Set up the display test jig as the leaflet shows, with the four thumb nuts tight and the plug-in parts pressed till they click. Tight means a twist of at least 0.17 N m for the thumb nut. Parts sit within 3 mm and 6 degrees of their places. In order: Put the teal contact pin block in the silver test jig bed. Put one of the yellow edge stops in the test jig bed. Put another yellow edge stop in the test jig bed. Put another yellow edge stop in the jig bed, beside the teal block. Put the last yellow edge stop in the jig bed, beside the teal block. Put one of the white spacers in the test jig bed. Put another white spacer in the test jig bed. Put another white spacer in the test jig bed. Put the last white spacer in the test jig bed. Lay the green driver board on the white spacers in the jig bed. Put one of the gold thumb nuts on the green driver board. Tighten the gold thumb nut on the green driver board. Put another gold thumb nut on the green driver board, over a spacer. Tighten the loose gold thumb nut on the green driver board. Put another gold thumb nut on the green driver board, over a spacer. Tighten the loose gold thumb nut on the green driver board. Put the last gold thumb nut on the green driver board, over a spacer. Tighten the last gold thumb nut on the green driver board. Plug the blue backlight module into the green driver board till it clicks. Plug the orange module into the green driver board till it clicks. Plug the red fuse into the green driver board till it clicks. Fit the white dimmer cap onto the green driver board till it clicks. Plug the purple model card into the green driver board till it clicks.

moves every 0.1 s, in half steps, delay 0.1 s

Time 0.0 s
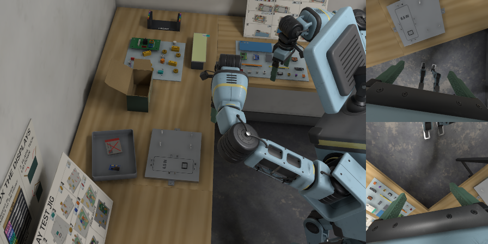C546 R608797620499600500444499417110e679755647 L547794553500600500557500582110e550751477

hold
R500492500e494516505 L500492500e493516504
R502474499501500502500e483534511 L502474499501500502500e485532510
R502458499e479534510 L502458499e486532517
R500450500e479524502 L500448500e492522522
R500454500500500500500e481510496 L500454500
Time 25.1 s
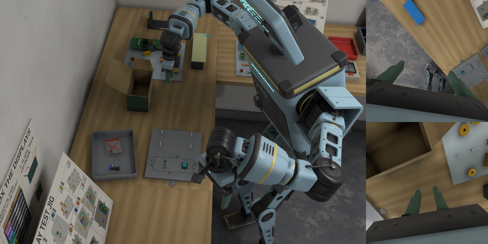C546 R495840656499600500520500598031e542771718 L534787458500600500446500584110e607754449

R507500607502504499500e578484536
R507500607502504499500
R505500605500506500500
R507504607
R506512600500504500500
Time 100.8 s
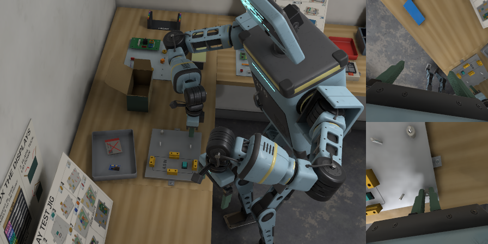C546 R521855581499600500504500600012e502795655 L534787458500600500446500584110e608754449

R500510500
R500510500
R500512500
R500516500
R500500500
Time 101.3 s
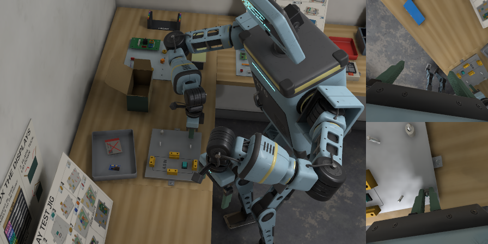C546 R521856581499600500504500600012e502796655 L534786458500600500446500584110e608754449

hold
hold
hold
hold
hold
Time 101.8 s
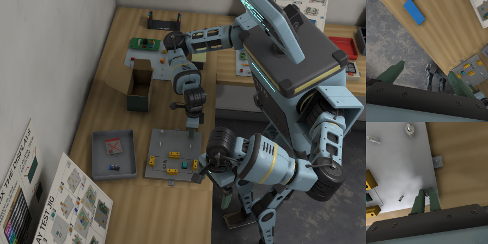C546 R521856581499600500504500600012e502796655 L534787458500600500446500584110e608754449

R500500500500500500510
R500500500501500502509
hold
R500500500500500500500
hold
hold
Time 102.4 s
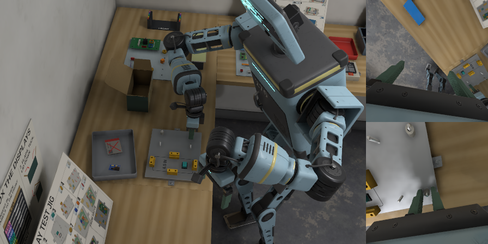C546 R521856581499600500505500600021e502796654 L534787458500600500446500584110e608754449

R500496500
R500476500
R500452500498498501500
R499426498497494503500
R499408498498490504505
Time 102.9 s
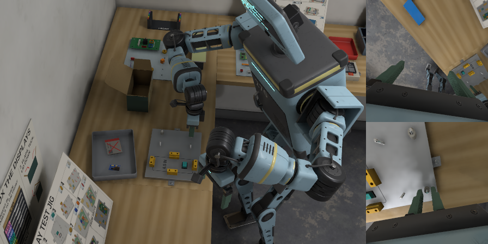C546 R521849581498600499503501600021e501792655 L534787458500600500446500584110e608754449

R497398497498488504500
R499394498497488505500e487438498
R496392501497488505500e490434501
R489396509497488505500e493438511
R473412530497488505500
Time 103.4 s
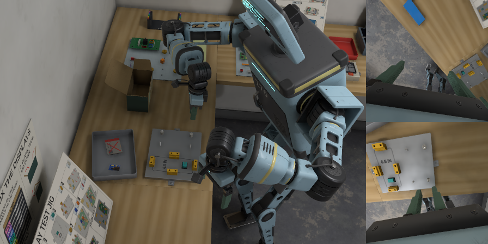C546 R520820580494600496492504600026e498776655 L534786458500600500446500584110e608754449

R454428551497488505500
R440456569497488505500
R432484578497488505500
R429498583497488505500
R429500583497488505500
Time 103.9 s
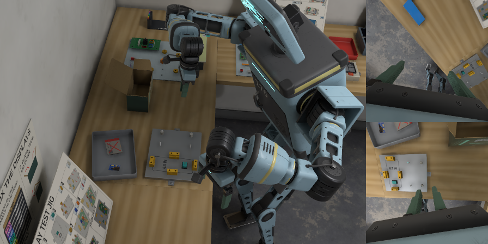C546 R506808597489599491481507598026e504772678 L534787458500600500446500584110e608754449

R434500587498488507500
R440500590498488507500
R447498595498488507500
R453498597498488507500
R459500600498488507500
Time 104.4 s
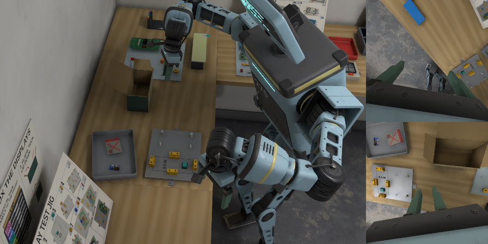C546 R490807621485598487469508595026e520772702 L534787458500600500446500584110e608754449

R463500602498488507500
R463500602499488508500
R464498601499488508500
R464498601498488507500
R464500603498488507500
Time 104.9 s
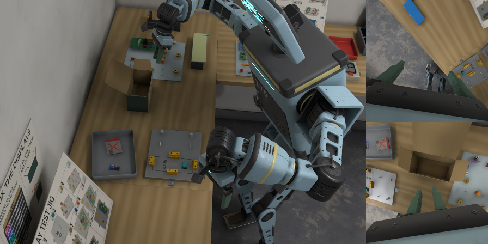C546 R480807648480596483458507591026e540768717 L534787458500600500446500584110e608754449

R464500603498488507500
R463500602499488508500
R464504601499488508500e535500517
R466516596499488508500e530502511
R470542583499488508500
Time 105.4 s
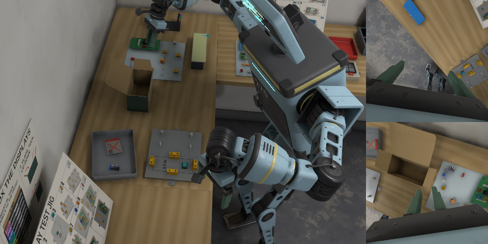C546 R470808675475595479448506585026e551766722 L534787458500600500446500584110e608754449

R478572563499490508500
R487590534499490508500
R496602514499488508500
R498608501499488508500
R500608500499490508500
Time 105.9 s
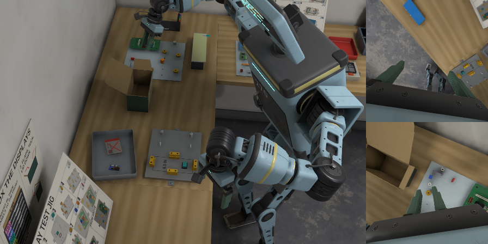C546 R465826687471593475440503580026e554766723 L534787458500600500446500584110e608754449

R500598497499490508500
R500584497498490507500
R502566499
R502548499
R500524500501500502500
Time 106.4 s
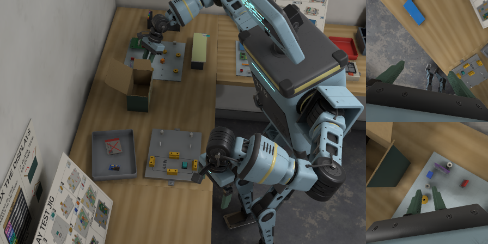C546 R465852687468590472433500575026e549769721 L534787458500600500446500584110e608754449

R500508500
hold
hold
R492504494
R484508487
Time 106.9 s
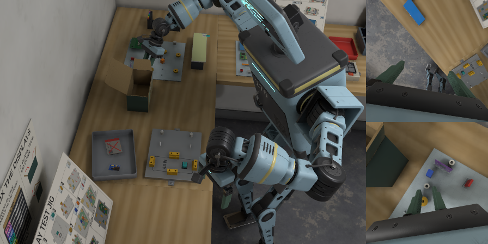C546 R465854686467590472433499575026e548770721 L534787458500600500446500584110e608754449

R483510486499500498500
R487508490
R493506495
hold
hold
